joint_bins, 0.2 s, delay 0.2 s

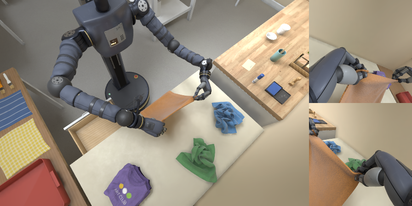R joints 106 36 -113 70 130 -29 -4, 716 -129 1087, 8 41 -91, 88 40 26, 0, tips 15 40 126, 22 54 127, 3 49 125, -13 47 122, -28 49 109. L joints 48 20 -14 68 88 -54 29, 717 126 1085, 3 -98 -17, -100 -3 0, 0, tips 18 -40 125, 22 -52 126, 3 -46 124, -13 -47 121, -27 -49 109. Torso joints 701. Base. Camera 831 -289 1839, -29 26 -92, 63 77 2

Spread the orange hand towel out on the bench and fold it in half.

128 128 128 128 128 128 128 0 128 128 128 128 128 128 128 128 128 128 128 128 128 128 128 128 128 128 128 128 128 128 0 128 128 128 128 128 128 128 128 128 128 128 128 128 128 128 128 128 128 128
